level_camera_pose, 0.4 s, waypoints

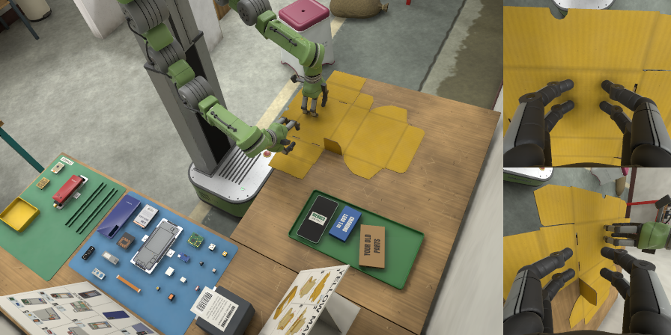R -48 1042 875, 41 67 61, 37 -74 57, 40, tips 18 -28 146, 18 28 146, -18 28 146, -18 -28 146. L 52 1110 1051, 1 100 -1, 54 0 84, 40, tips 19 28 147, 18 -28 146, -18 -28 146, -18 28 147. Base. Camera 1128, -14 80 58, 98 17 0
R488760469541567561537426557040t500500500i500500500m500500500r500500500 L513777513501600499554500584040t500500500i500500500m500500500r500500500 B500500500

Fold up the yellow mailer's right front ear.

R469769475531567568528426561040t500501499r500499500 L513779513501600499554500584046t500501500i500494502m500500499r500501501
